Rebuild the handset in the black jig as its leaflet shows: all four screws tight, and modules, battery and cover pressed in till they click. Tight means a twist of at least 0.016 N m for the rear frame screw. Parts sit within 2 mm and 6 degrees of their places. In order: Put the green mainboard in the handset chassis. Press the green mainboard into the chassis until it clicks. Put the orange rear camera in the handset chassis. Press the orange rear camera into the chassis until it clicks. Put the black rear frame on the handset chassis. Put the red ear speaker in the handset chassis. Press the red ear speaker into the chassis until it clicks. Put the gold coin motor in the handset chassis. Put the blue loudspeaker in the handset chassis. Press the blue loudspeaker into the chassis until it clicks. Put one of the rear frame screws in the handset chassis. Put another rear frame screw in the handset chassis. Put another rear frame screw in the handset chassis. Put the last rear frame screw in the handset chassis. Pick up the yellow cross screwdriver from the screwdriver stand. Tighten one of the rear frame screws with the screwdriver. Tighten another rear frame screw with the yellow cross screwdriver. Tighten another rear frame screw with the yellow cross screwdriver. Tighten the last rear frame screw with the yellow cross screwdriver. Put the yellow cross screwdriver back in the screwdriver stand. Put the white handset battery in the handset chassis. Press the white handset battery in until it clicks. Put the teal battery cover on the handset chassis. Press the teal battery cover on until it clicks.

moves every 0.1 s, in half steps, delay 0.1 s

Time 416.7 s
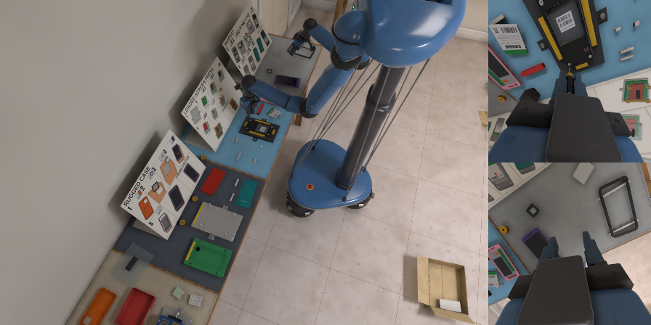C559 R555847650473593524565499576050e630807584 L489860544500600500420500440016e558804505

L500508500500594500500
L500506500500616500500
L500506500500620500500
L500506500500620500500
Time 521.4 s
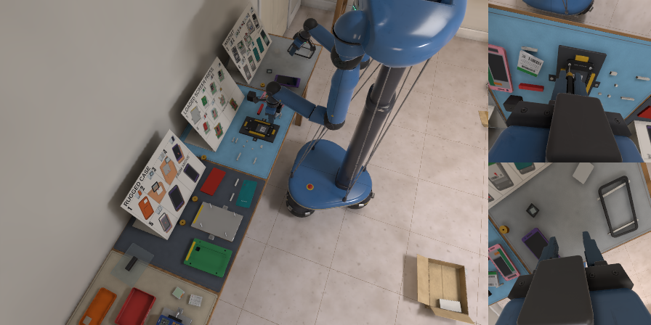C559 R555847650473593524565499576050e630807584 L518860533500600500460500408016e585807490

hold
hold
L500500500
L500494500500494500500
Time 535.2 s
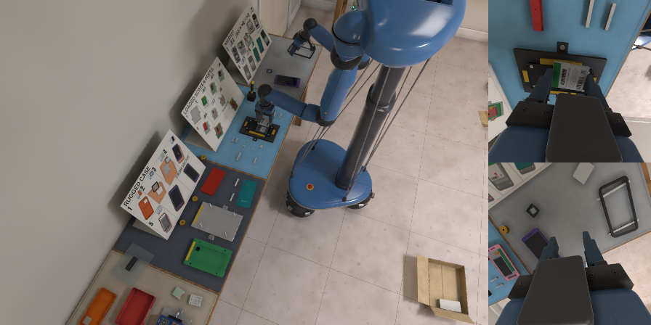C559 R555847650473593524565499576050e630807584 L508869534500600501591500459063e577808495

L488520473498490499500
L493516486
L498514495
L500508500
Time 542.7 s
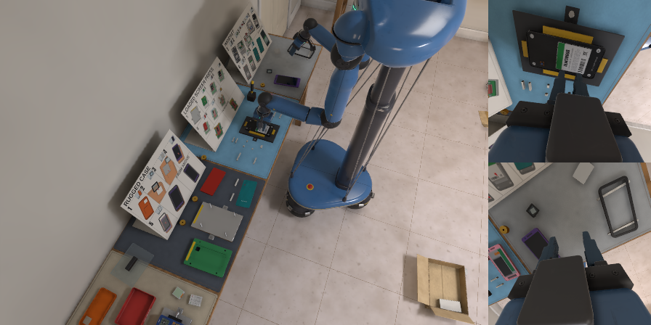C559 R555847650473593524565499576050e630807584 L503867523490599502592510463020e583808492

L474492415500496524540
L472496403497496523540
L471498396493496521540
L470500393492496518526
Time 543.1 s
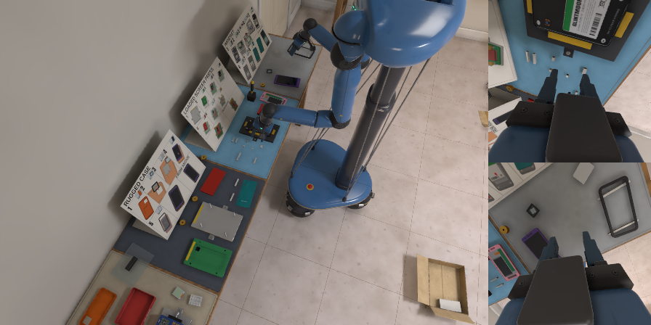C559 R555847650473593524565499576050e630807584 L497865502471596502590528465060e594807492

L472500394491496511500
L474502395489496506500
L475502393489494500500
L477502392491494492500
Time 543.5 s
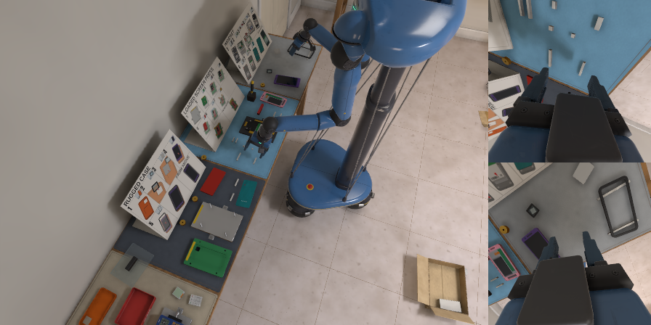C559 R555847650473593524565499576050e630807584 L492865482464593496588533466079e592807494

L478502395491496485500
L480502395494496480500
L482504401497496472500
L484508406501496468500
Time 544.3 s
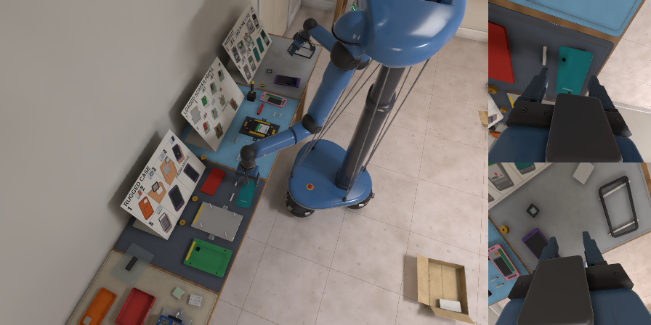C559 R555847650473593524565499576050e630807584 L484869439500600492596498471079e553802479

L499520471503498484500
L498520484502498490500
L499518493
L501514498
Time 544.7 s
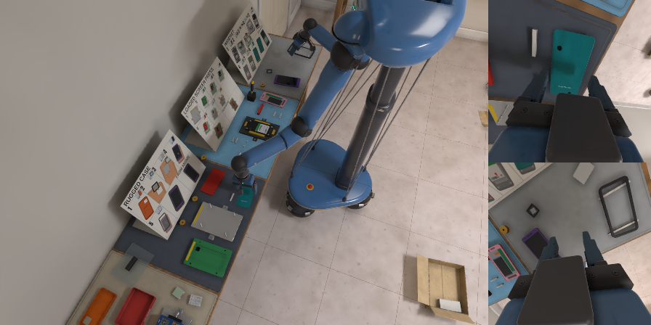C559 R555847650473593524565499576050e630807584 L484874433511599495595488472079e546799474

L500508500500500500500
hold
L500500500
hold
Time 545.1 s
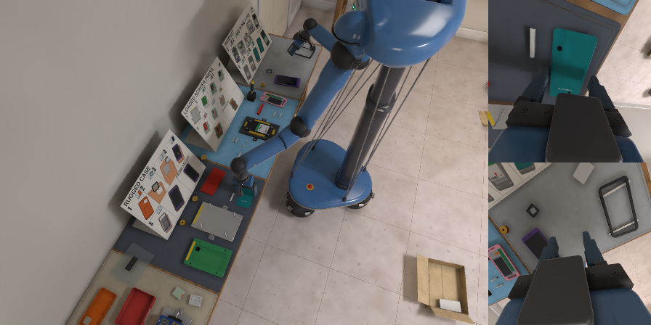C559 R555847650473593524565499576050e630807584 L484875433511599495595488472079e545799474

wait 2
L500502500
L500506500501500498500
L500512500
L500514500499500497500
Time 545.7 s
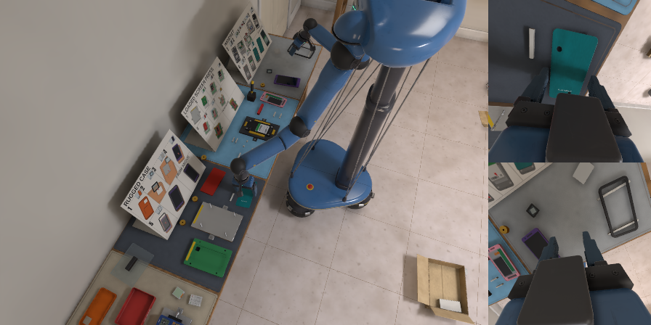C559 R555847650473593524565499576050e630807584 L484877433512599495595487472079e544798473

L500512500
L500508500
hold
hold
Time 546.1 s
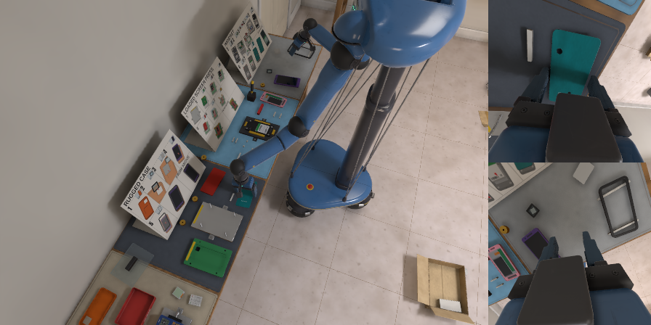C559 R555847650473593524565499576050e630807584 L484879433513599494595486472079e543798473

hold
L500502500500500500487
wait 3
L500500500
hold
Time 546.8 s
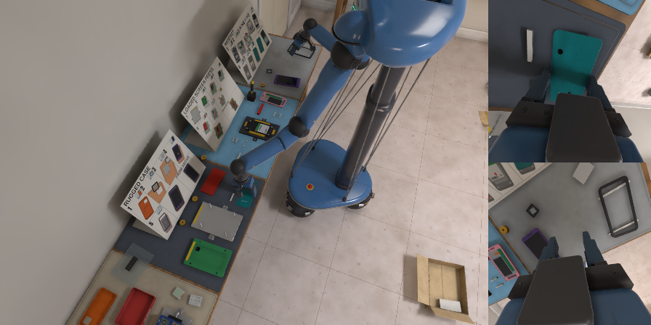C559 R555847650473593524565499576050e630807584 L484879433513599494595486472071e544798473

L500500500500500500493
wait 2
L500494500501500498504
L500486500
L500478500500500500500
L502474501
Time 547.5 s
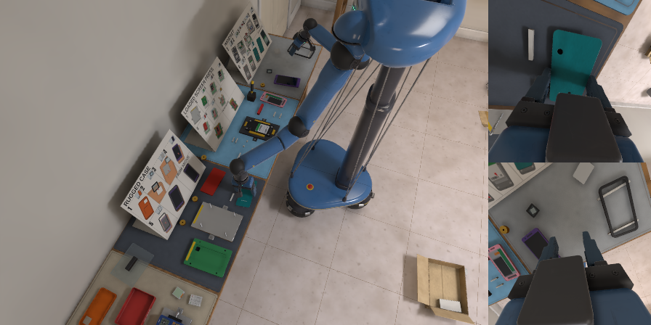C559 R555847650473593524565499576050e630807584 L484876433513599495595486472071e544798473

L500470504498498504500
L500468511499494508500
L500468524498490514500
L500470535496486520500
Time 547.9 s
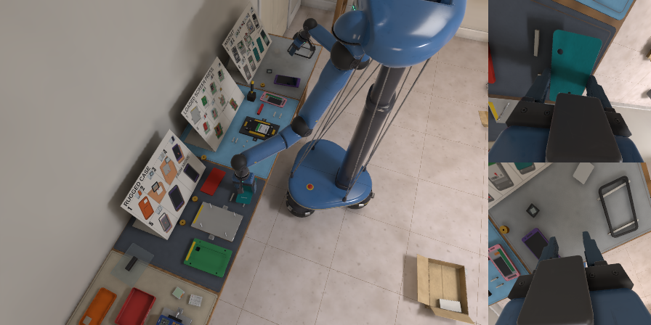C559 R555847650473593524565499576050e630807584 L484870435509599494596490475071e547800475

L501476548497480527500
L500480561499476532500
L502488575503470534500
L504494587505466535500
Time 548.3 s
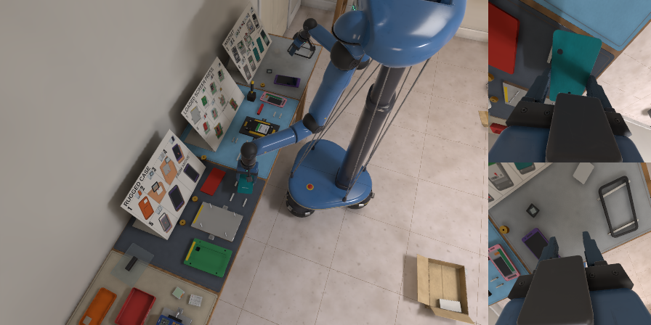C559 R555847650473593524565499576050e630807584 L484865449486599492599514494071e565806486

L506500596507462534500
L506502601513460530500
L507502604518462523500
L510502607521462516500
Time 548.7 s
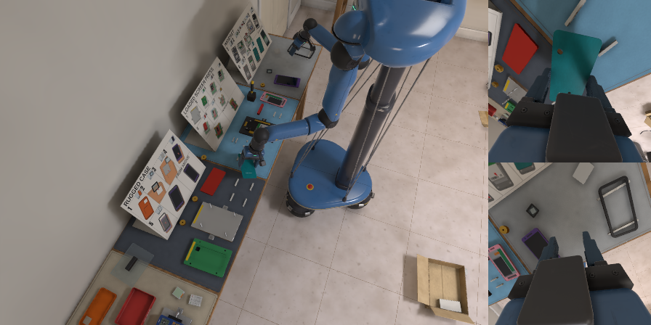C559 R555847650473593524565499576050e630807584 L485865471467594492591534525071e582808493

L513504606525460509500
L513504606527460503500
L515504607526462496500
L516506608524462489500
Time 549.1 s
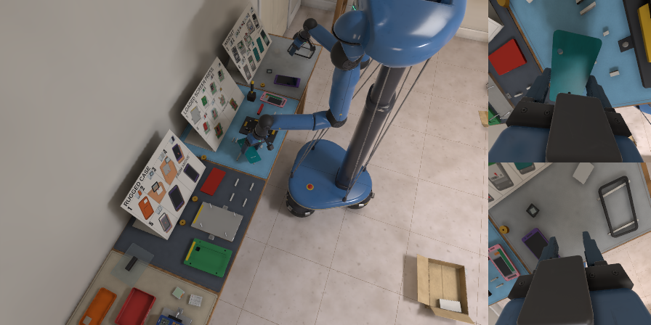C559 R555847650473593524565499576050e630807584 L488865494465594499577529556071e588807493

L516506608522460485500
L518506604518460479500
L519508598513460475500
L518512589509464474500
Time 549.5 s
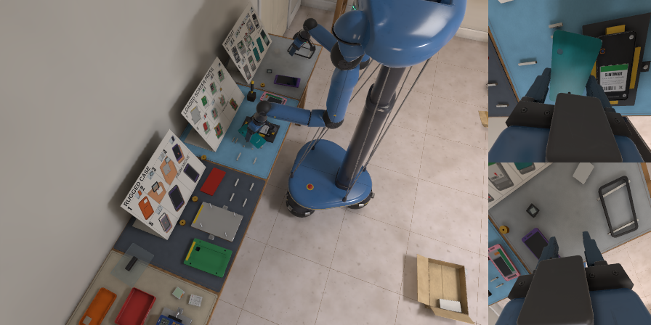C559 R555847650473593524565499576050e630807584 L492867517478598502558511580071e582808492

L515514576505470474500
L513512565501474477500
L511512550500480480500
L508512536498484484500
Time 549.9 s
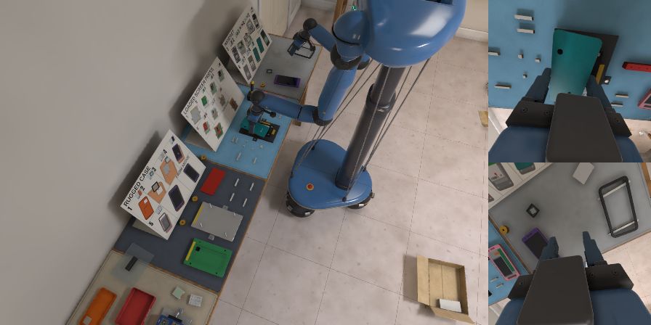C559 R555847650473593524565499576050e630807584 L495870531495600501542502591071e571807497

L506510522498490488500
L503508512
L502506505501498498500
hold
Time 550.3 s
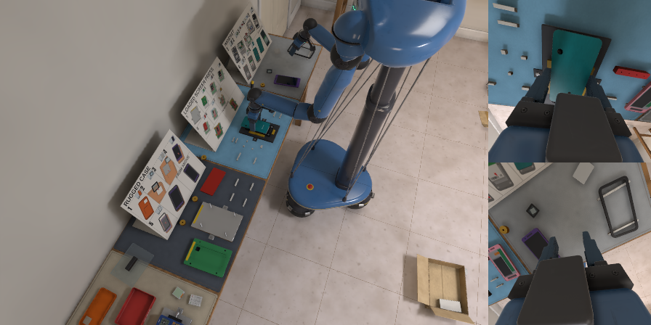C559 R555847650473593524565499576050e630807584 L496872534500600500537500593071e568807499

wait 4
L500500500
hold
hold
L505500498498500499500
L511502496
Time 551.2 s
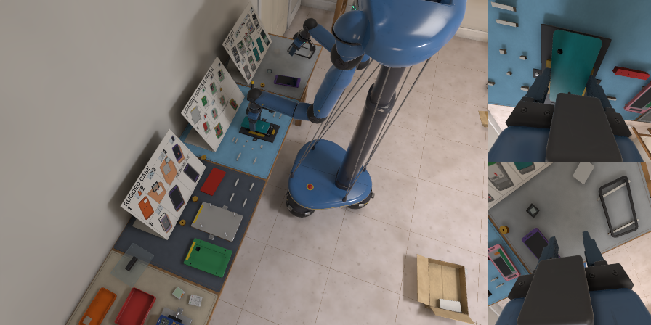C559 R555847650473593524565499576050e630807584 L496872534500600500537500593071e568807499

L518504493498500499500
L522506490496500498500
L521506492
L516506494498500499500
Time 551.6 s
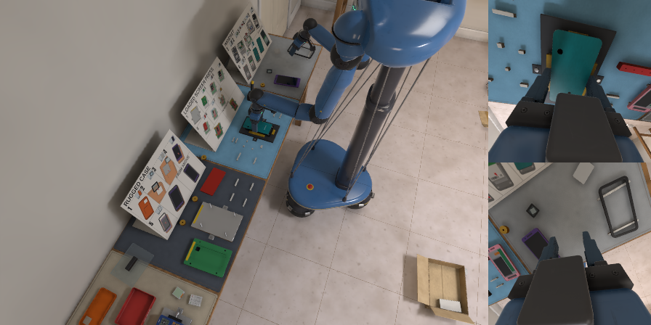C559 R555847650473593524565499576050e630807584 L500873533501600498537501593071e570807498

L508506497
L503508499
hold
L500502500
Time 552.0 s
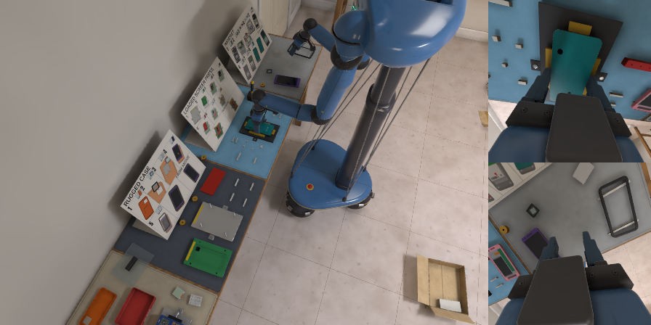C559 R555847650473593524565499576050e630807584 L502875532501600497537502593071e572807497

hold
L501502498
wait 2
L500502500498500499510
L500502500498500499504
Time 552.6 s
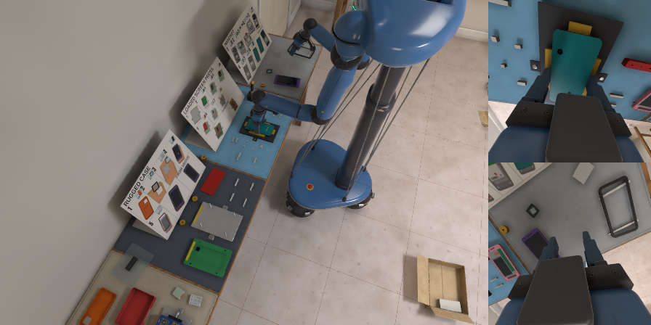C559 R555847650473593524565499576050e630807584 L502875532501600498537502593071e572807497

hold
hold
hold
hold
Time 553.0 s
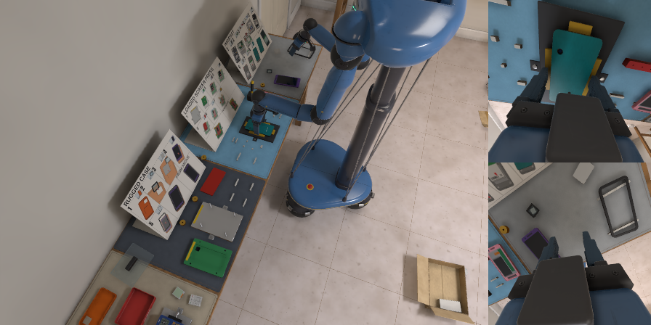C559 R555847650473593524565499576050e630807584 L502875532502600497537502593076e571807497

hold
hold
L501496498
L501490498
L500488500502500501460
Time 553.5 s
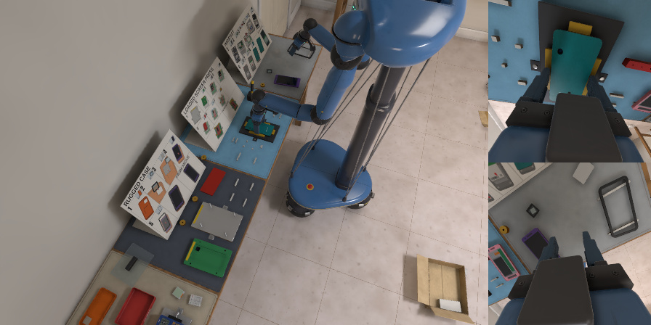C559 R555847650473593524565499576050e630807584 L502874532501600497537502593075e572807497

L499494502506500502460
L499502502506500502460
L500506500
L500508500500500500460
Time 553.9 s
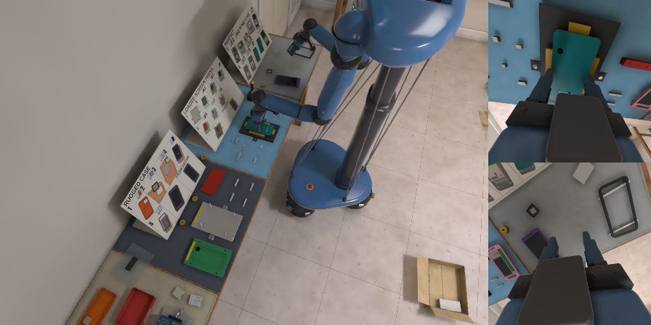C559 R555847650473593524565499576050e630807584 L502874532500600500537500593048e573807497

L500510500500500500472
L500512500
L500518500
L502520501
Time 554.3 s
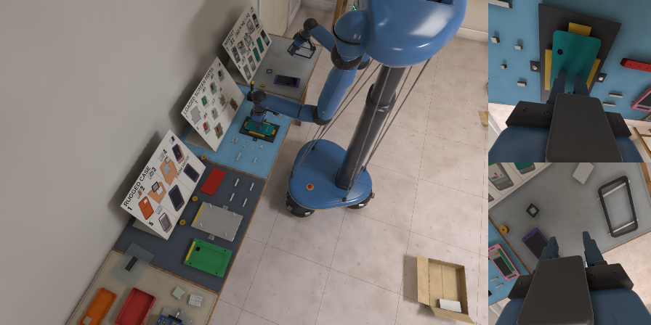C559 R556847650473593524565499576050e630807584 L502875532500600500537500593021e572807497

hold
hold
hold
L502512501
L500504500
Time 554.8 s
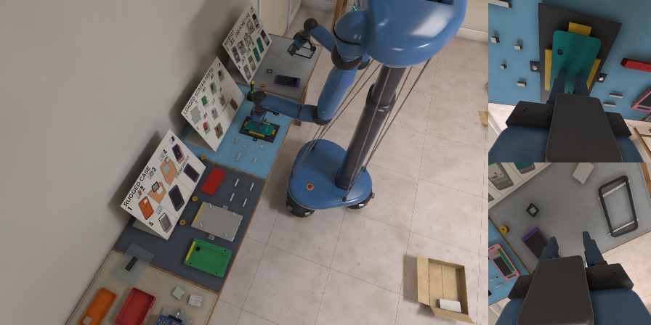C559 R556847650473593524565499576050e630807584 L502875532500600500537500593021e572807497

L500492500
L501478498
L502462490502496505500
L502452481503494512500
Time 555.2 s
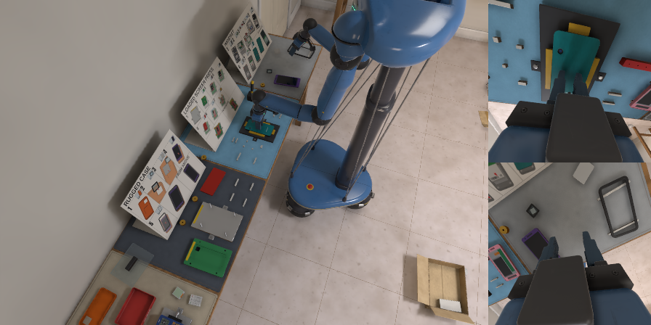C559 R555847650473593524565499576050e630807584 L501873532500600500537500593020e573807496

L502444470505490518500
L499438462508488521540
L499440458508488521540
L499446458508488521540
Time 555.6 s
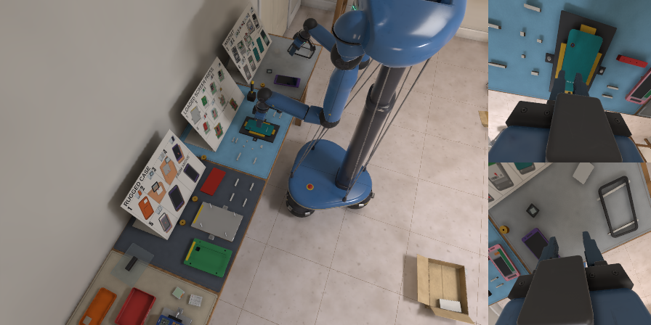C559 R555847650473593524565499576050e630807584 L502859525486599505530500595020e585808491

L500454461507488523540
L500460461507488523538
L501470468505490518500
L501480478504492511500
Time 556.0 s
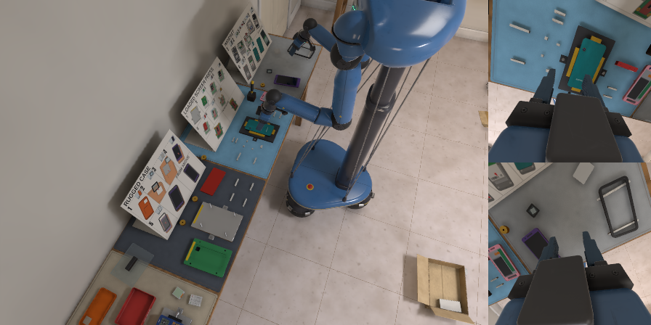C559 R555847650473593524565499576050e630807584 L502849516469595509521498598062e596806488

L498490488502496505500
L497496497
hold
hold
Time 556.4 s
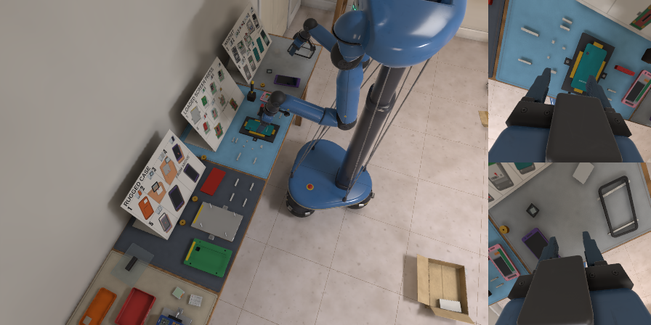C559 R555847650473593524565499576050e630807584 L502847514466593509519497598071e598806488

hold
hold
hold
hold
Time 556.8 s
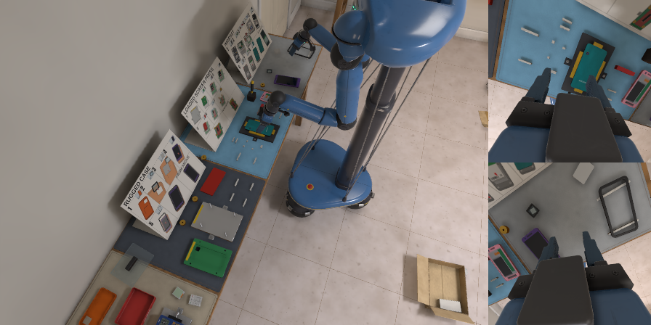C559 R555847650473593524565499576050e630807584 L502847514466593509519497598071e598806488

hold
hold
hold
hold
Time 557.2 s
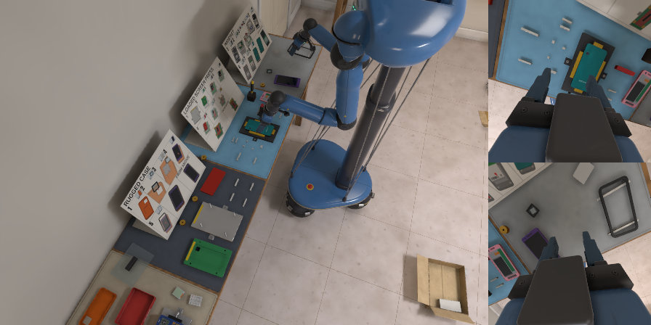C559 R555847650473593524565499576050e630807584 L502847514466594509519497598071e598806488

hold
hold
hold
hold
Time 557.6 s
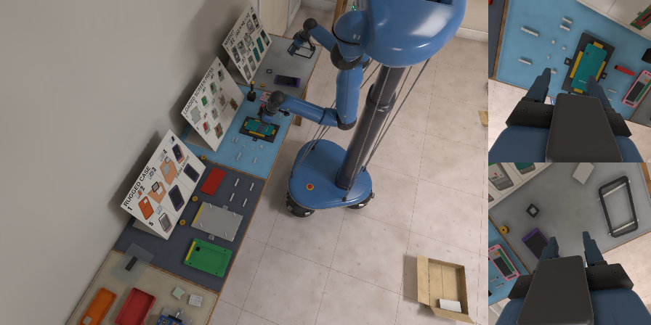C559 R555847650473593524565499576050e630807584 L502847514466593509519497598071e598806488

done
